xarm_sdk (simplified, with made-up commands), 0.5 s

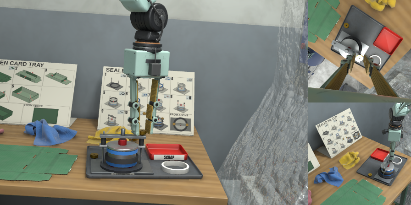R 660 -592 145, 0 -1 -100, 51 -86 0, 36. Camera -554 -596 451, 98 -2 -18, -1 -100 7
arm.set_servo_cartesian([659.7, -592.1, 145.3, 179.7, 0.1, 30.8])
arm.set_gripper_position(173)

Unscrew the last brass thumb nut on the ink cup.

arm.set_servo_cartesian([659.7, -592.1, 145.4, 179.8, 0.2, 7.7])
arm.set_gripper_position(96)
